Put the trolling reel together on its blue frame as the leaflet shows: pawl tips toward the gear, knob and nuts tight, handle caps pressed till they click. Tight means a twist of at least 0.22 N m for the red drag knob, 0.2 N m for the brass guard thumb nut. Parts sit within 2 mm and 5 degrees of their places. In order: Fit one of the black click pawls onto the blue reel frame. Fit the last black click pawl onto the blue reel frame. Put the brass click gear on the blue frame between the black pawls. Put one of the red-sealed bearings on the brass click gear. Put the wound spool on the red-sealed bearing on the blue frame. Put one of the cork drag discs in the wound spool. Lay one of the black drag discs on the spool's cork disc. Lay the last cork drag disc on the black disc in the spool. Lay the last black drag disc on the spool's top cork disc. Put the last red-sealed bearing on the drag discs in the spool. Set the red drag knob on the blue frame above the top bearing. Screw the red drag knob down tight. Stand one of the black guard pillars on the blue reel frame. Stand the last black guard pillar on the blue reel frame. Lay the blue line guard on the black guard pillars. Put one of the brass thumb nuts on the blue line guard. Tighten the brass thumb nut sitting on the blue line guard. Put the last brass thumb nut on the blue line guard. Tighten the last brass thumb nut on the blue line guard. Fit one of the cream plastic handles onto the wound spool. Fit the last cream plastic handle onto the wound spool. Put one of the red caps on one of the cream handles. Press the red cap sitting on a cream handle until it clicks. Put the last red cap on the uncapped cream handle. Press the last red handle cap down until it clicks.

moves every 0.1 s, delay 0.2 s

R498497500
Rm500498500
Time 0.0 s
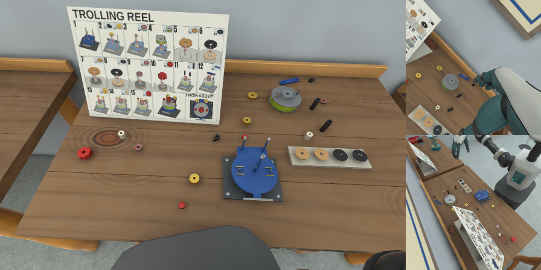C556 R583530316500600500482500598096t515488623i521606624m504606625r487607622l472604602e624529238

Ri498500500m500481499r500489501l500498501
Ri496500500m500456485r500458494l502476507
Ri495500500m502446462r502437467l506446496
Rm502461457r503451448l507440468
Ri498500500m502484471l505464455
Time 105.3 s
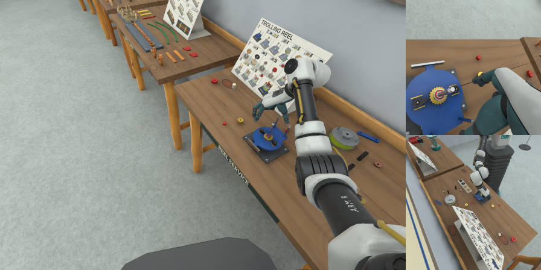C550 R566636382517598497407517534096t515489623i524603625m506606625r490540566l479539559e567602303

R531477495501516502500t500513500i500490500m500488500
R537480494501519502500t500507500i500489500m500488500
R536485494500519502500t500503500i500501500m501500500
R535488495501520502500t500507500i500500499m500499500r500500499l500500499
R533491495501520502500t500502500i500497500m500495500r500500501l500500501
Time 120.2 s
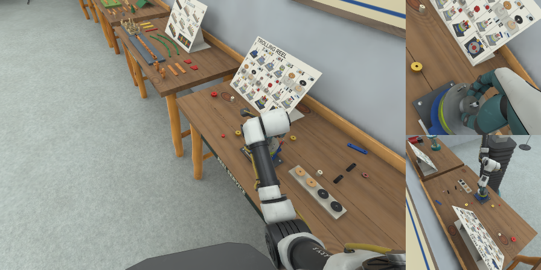C549 R562649371500600500555500584029t516524624i524567625m507568625r490543556l478542551e550628275

hold
R499499499
hold
hold
hold
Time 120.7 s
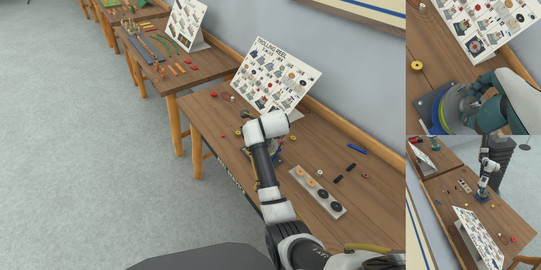C549 R562651371500600500555500584029t516524624i524567625m507568625r490543556l478542551e550629274

R499497498500497500500
R499497498500495500500
R499497499
hold
hold
R499498499t500510498i499496499m500495499
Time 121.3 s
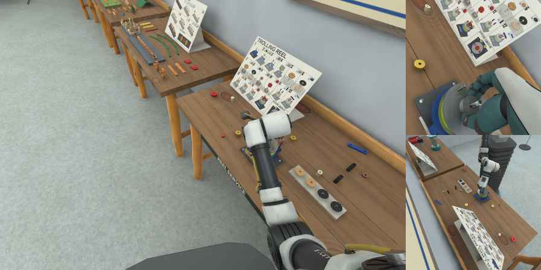C549 R562651371499600500551500586029t516524624i524567625m507568625r490543556l478542551e551629274

Rt501500500i500499500m500499500
Rt500498500i500502500m500502500
Rt500496500i500504500m500504500
Rt500494500i500509500m500507500r500499502l500499501
Rt499494500i500507500r500500504l501497503
Rt499497500r500499503l501498505
Rt499500500r500497504
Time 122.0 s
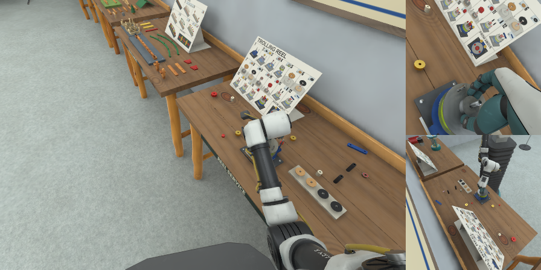C549 R562651371499600500551500586039t516520624i524573626m507573626r490543557l478542551e551629274

Rr500498504l500500502
Rr500498504l500500503
Rr500500502
Rr500500502
Rl500500502
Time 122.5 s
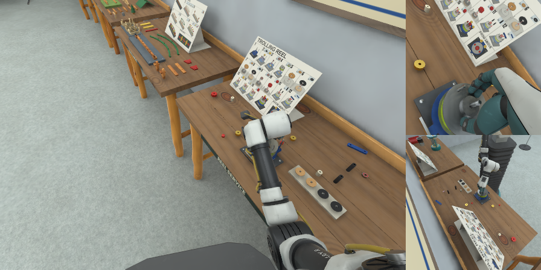C549 R562651371499600500551500586045t515517624i524577625m507577626r490540564l479539557e551629274

Rr500500502
hold
hold
R499499499
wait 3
R499494499
R499490499
R499487500
R499486499
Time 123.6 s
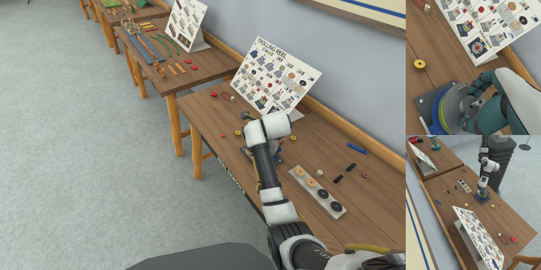C549 R562650371499600500551500586045t515517624i524577625m507577626r490540566l478539560e551628274

R500482499
R500478499
R499479500
R499484499
R499491499
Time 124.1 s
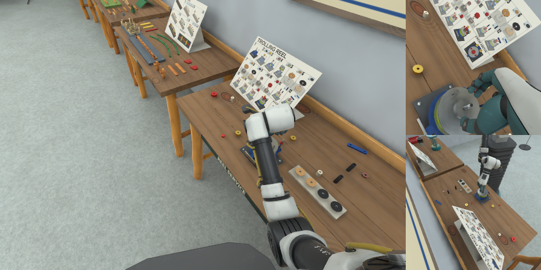C549 R562643371499600500551500586045t515517624i524577625m507577626r490540566l478539560e551627277

hold
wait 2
Rt500499500i499501500m499499499
Rt500493501i498508501m499490495
Rt500483501i495519501m498477480
R499498499t500476499i494523499m500471462
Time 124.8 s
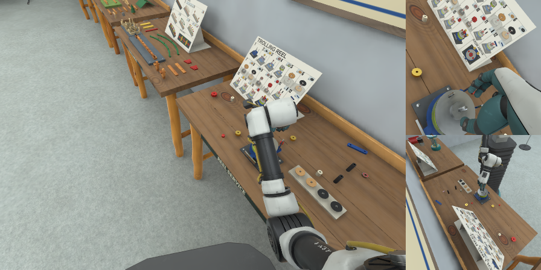C549 R562639371499600500551500586045t515517624i524577626m506575625r490540566l478539560e551627278

Rt500478498i494519497m501480458
Ri496510497
hold
Rm500500496
hold
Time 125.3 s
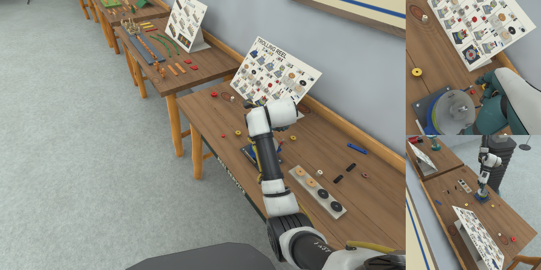C549 R562639371499600500551500586070t515489623i516604624m506544577r490540566l478539560e551627278

Rm500500499
hold
R501496497t500516502i499489501
R506493495t500517499i499488501
R514492489500499500500t500515496i500489499
R525496482500498500500t500511489i500491490
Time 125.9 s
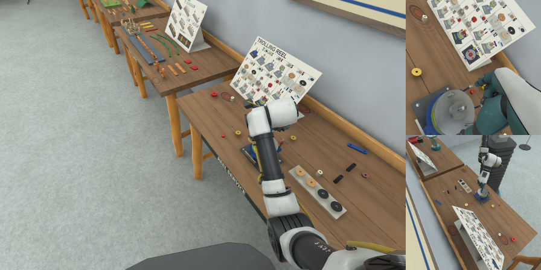C549 R564638370499600500551500586053t515500624i515593626m506544574r490540566l478539560e553627278

R532502476500498500500t501511485i501489483
R537510473500498500500t501508492i501494492
R536517473500497500500t500505499i501495497m500500499r500501498l501500499
R534524475500496500500t499500500i500500499m500499500r500501500l501500500
R530529478500496500500t500504498i500495498m500500498r500500499l500500499
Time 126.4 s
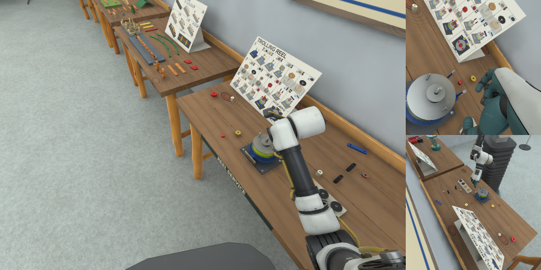C549 R578641361500600500548500588031t516516610i516580613m506544574r490540566l478539560e572626268

R528533480500497500500t501509496i501492497m500500497r500500497l500500497
R525534482500498500500t501510497i501490497m500500497
R522534484500498500500t500496498i500504497m500500502r500500502l500500502
R516529488r500500502l500500502
R508523493r500500502l500500502
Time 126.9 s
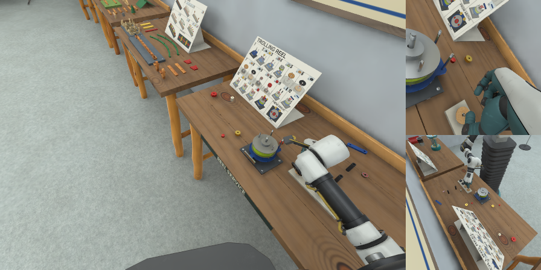C549 R594659350500600500543500590019t516523607i517571609m506543572r490540563l479539557e597614248

R502515498i500502499r500500501
hold
hold
hold
hold
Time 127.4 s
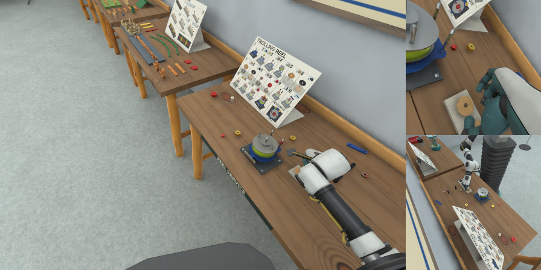C549 R596666348500600500542500591030t516516607i516578607m506544574r490540566l479539559e596616245

hold
hold
R499499501
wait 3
R499507500
R499514500500499499500
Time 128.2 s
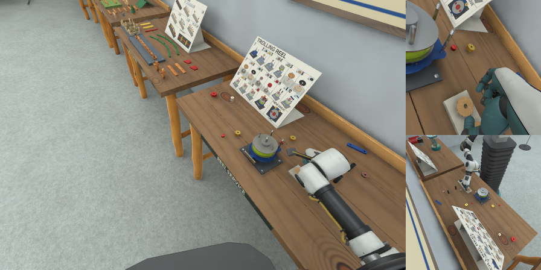C549 R596666348500600500542500591030t516516607i516578607m506544574r490540566l479539559e596616245

R499516500
R499512500
R499508500
R500504500
R499501500
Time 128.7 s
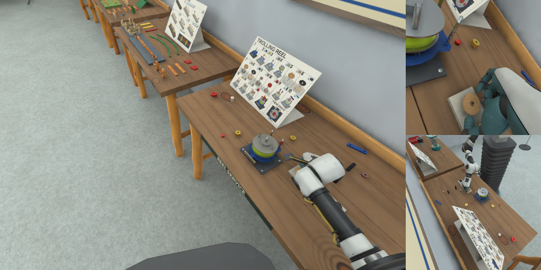C549 R597673348500600500541500591030t516516607i516578607m506544574r490540566l479539559e591619245

hold
hold
hold
Rt502511499i501489500
Rt500502500i500498500
Rt500501499i500497500
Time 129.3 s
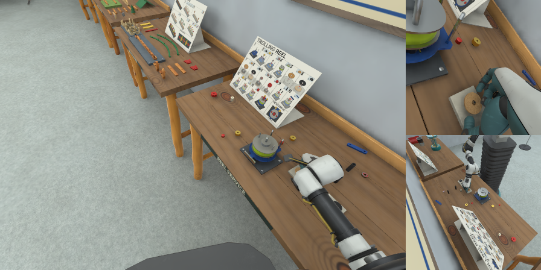C549 R597674348500600500541500591026t516519607i516575608m506544574r490540566l479539559e591620245

Rt500501500i500495500
Ri501495500
Rt501503500i501495500
Rt500500499i500499500
Rt500502499i500497499m500500499r500500499l500500499
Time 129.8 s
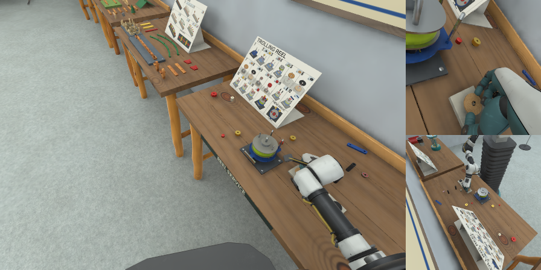C549 R597674348500600500541500591019t517522607i517569608m506544574r490540566l479539559e591620245

Rt500504499i500496498m500500497r500500497l501500497
hold
Ri501496499m500500497r500500497l501501497
Rm500500497r500500497
Rm500500497l500500498
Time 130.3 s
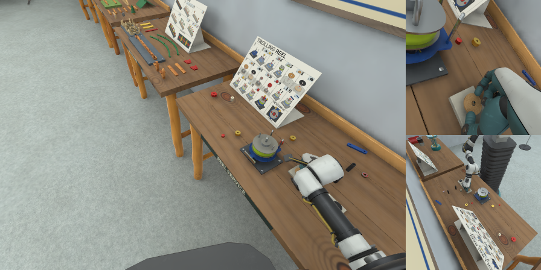C549 R597673348500600500541500591018t516523606i517569607m506544571r491540563l479539556e591620245

Rm500500497r500500497l500500498
hold
Rt500503499m500500497r499501498l500501498
R499498500
R499496500
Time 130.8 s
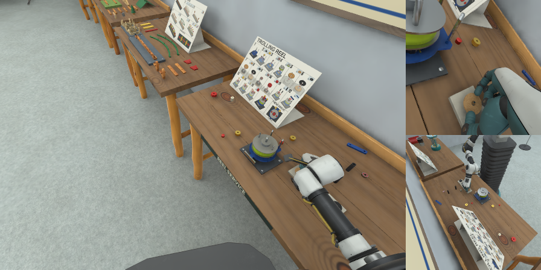C549 R597673348500600500541500591018t517524607i517569608m506544566r490540559l479540553e591620245

R499493501m500501499r500501499
R499488501
R498479501
R496470502
R488461507500501501500
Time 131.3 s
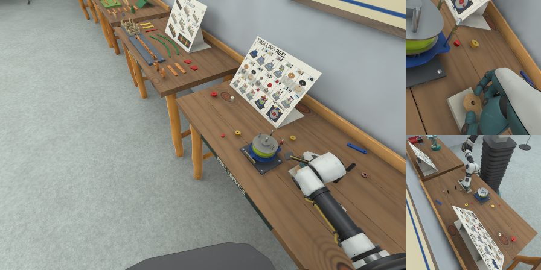C549 R596669348501600500541500591018t517524607i517569608m506545564r490542558l479541552e594617245

R480456513
R473455518500500500500
R468459521
R464464524
R461470526
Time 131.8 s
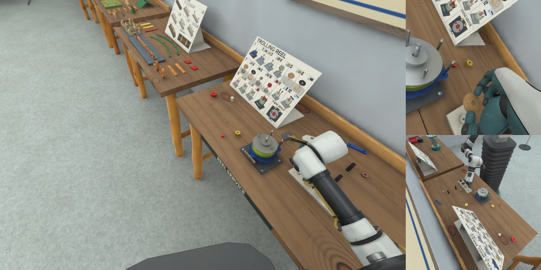C549 R586648355500600501542499591018t517524607i517569608m506545564r490542558l479541552e590619255

R459480527
R458488527
R463497523
R472504518
R484510510
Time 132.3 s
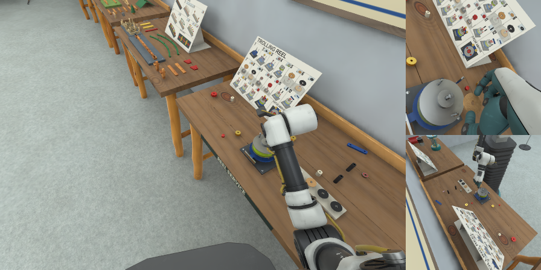C549 R567640368500600500542500591018t517524607i517569608m506545564r490542558l479541552e560627274

R494512503
R499508499
hold
hold
hold
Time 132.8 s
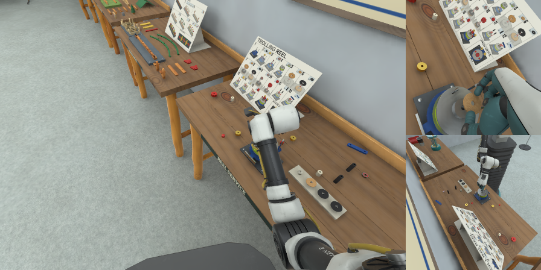C549 R563644371500600500542500591018t517524607i517569608m506545564r490542558l479541552e554628275

hold
hold
R499499498
hold
hold
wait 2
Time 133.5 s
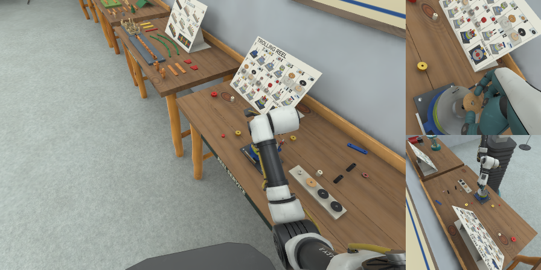C549 R563645370500600500542500591018t517524607i517569608m506545564r490542558l479541552e554628275

R500500499
R500501499
R500502499
R499501499
R499501499
R499502499
R499502499
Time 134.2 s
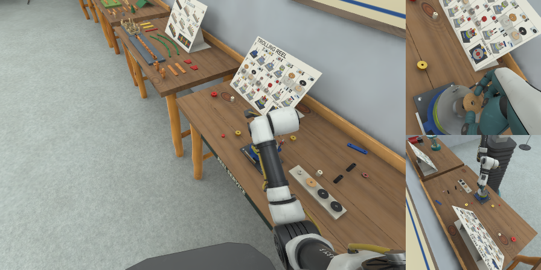C549 R563646370500600500542500591018t517524607i517569608m506545564r490542558l479541552e555628274

R499503499
R499503499
R499503499
R499502499
R499502499
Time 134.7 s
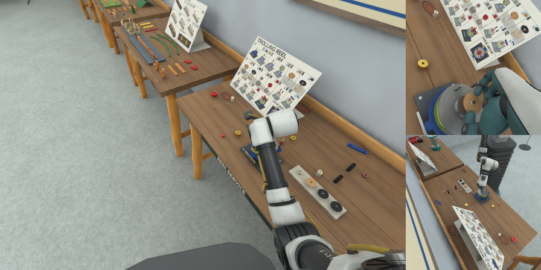C549 R563648370500600500542500591018t517524606i517569608m506545564r490542558l479541552e554628273

R499502499
R499498499
hold
hold
hold
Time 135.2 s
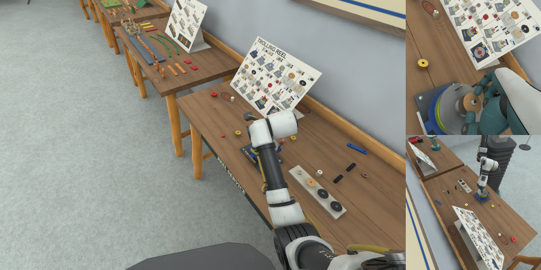C549 R563648370500600500542500591018t517524606i517569608m506545564r490542558l479541552e554629273

hold
hold
hold
R499500500
R499501500
R499502499i500494498r500501500
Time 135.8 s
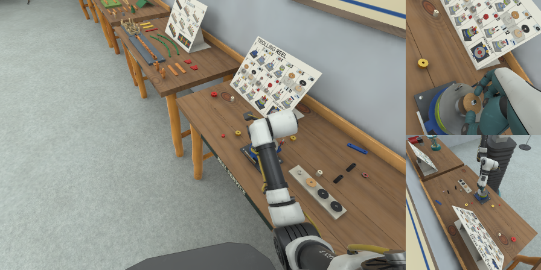C549 R563648370500600500542500591018t517524606i517569608m506545564r490542558l479541552e554629273

R499501499
R499502499
R499504499
R499505499
R499505499
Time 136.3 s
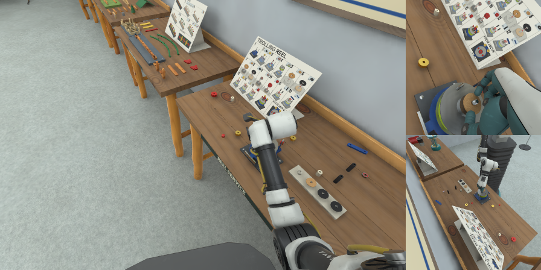C549 R563651370500600500542500591018t517524607i517569608m506545564r490542558l479541552e554629272

R499504499
R499503499
hold
hold
R499499499t500501500i501497499
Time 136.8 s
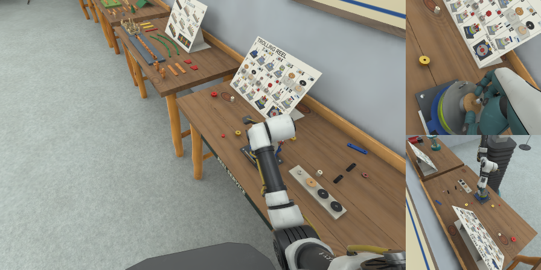C549 R563653371500600500542500591018t517524607i517569608m506545564r490542558l479541552e554629272

R499498499t500501500i500499500
R499495499t500498500i500502500
R500492499t499496500i499504500
R502486497t498492501i499509500m500500502r500499502l500499501
R506483493500502500500t499494500m500499505r500498503l500499504
R516487483500505500500m500500506r500497504l500499503
